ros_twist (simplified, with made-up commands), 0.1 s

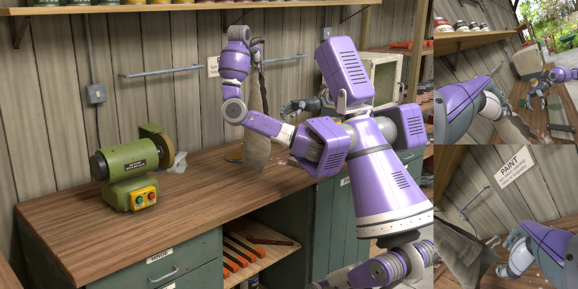R 501 22 1111, -30 88 -38, 94 33 0, 40, tips 15 19 124, 21 74 125, 4 74 125, -12 75 122. L 453 201 1333, 9 -32 -94, -71 64 -28, 0, tips 13 -46 123, 22 -51 126, 4 -51 127, -13 -48 122. Camera -1011 1090 1582, 86 -40 -31, -43 -90 -3

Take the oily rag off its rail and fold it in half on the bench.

right_twist: {linear: {x: 0.000, y: 0.000, z: 0.000}, angular: {x: 0.00, y: 0.00, z: 0.00}}
right_gripper: {position: 0.039}
right_thumb: {thumb_x: 0.000, thumb_y: 0.000, thumb_z: 0.000}
right_index: {index_x: 0.000, index_y: 0.000, index_z: 0.000}
right_middle: {middle_x: 0.000, middle_y: 0.000, middle_z: 0.000}
right_ring: {ring_x: 0.000, ring_y: 0.000, ring_z: 0.000}
left_twist: {linear: {x: 0.000, y: 0.000, z: 0.000}, angular: {x: 0.00, y: 0.00, z: 0.00}}
left_gripper: {position: 0.000}
left_thumb: {thumb_x: 0.000, thumb_y: 0.000, thumb_z: 0.000}
left_index: {index_x: 0.000, index_y: 0.000, index_z: 0.000}
left_middle: {middle_x: 0.000, middle_y: 0.000, middle_z: 0.000}
left_ring: {ring_x: 0.000, ring_y: 0.000, ring_z: 0.000}
